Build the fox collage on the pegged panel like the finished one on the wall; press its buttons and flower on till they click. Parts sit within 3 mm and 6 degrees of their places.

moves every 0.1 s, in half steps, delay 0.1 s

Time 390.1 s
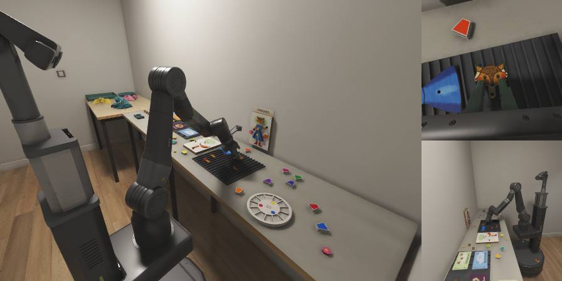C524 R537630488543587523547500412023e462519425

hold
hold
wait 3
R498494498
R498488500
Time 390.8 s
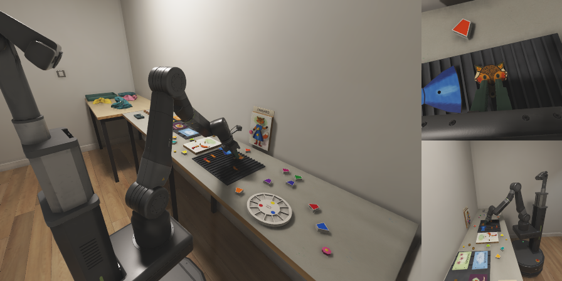C524 R537630488543587523547500412012e462520426

R495472503
R490458510
R474452534500498500500
R455454559500496500500
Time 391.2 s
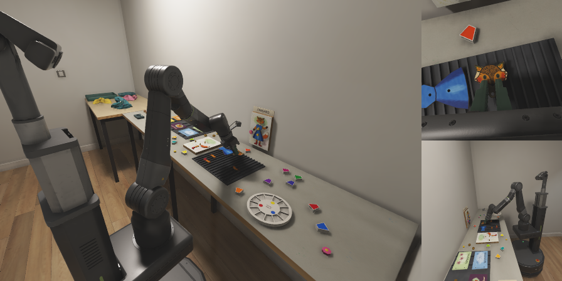C524 R536623490543587524547500412012e460518423

R445464571500494500500
R442474577500494500500
R439484579502494500500
R439492579502494500500
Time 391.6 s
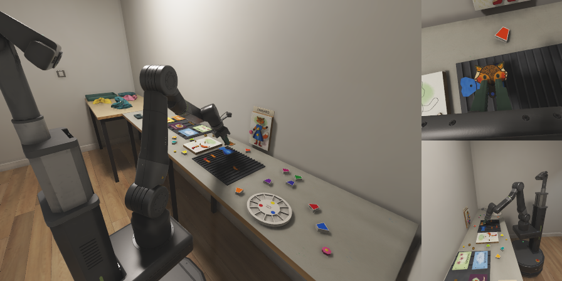C524 R523616507543587525551500414012e455518426

R439498579500492500500
R439502581500492500500
R441508579502494500500
R442514577502494500500
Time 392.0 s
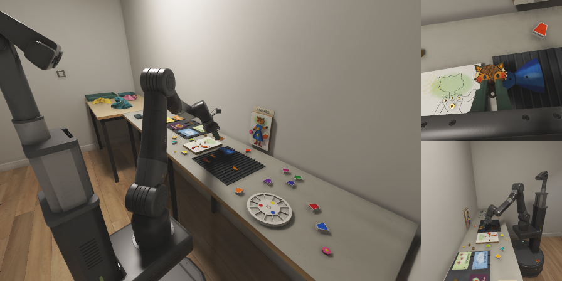C524 R510616525541587527555500417012e452521434

R445524571500494500500
R452534563500496500500
R468536541502496500500
R484530520
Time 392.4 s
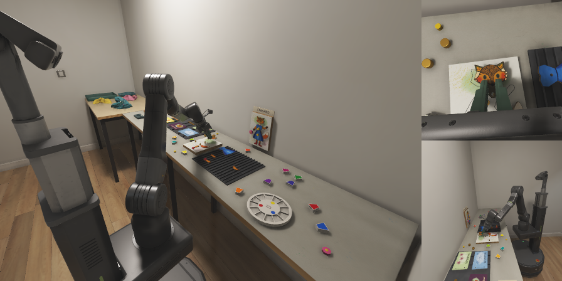C524 R499623540541587528558500418012e449527446

R493518505
hold
R501500496
hold
